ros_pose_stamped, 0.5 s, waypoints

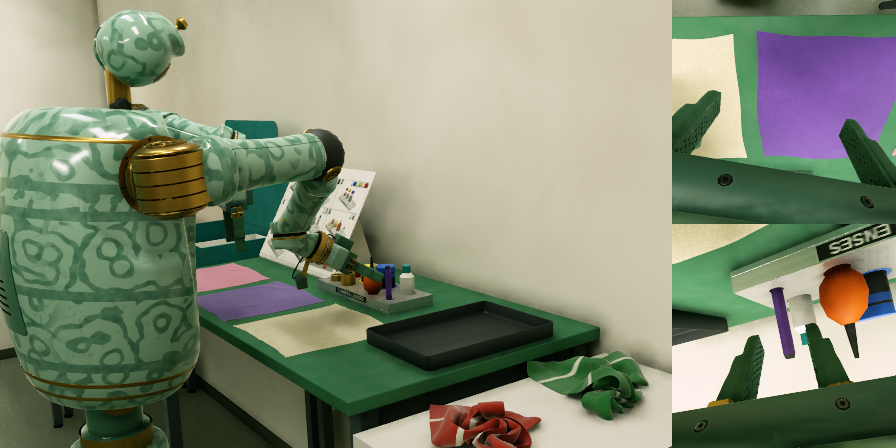R 582 43 934, 84 -17 -52, 21 98 0, 40. L 351 233 1015, 1 0 -100, 22 97 0, 110. Base. Camera -298 -1332 1336, 49 85 -17, 86 -51 -5
right_pose: {position: {x: 0.5824, y: 0.0427, z: 0.9345}, orientation: {x: 0.090, y: 0.867, z: -0.050, w: 0.488}}
right_gripper: {position: 0.0396}
left_pose: {position: {x: 0.3509, y: 0.2327, z: 1.0152}, orientation: {x: 0.113, y: 0.994, z: 0.000, w: 0.008}}
left_gripper: {position: 0.1100}
base: {forward: 0.0000, left: 0.0000, turn_left: 0.000}

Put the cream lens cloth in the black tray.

right_pose: {position: {x: 0.5670, y: 0.0460, z: 0.9517}, orientation: {x: 0.092, y: 0.867, z: -0.050, w: 0.487}}
right_gripper: {position: 0.0397}
left_pose: {position: {x: 0.3513, y: 0.2320, z: 1.0148}, orientation: {x: 0.113, y: 0.994, z: 0.000, w: 0.008}}
base: {forward: -0.0004, left: -0.0004, turn_left: 0.000}
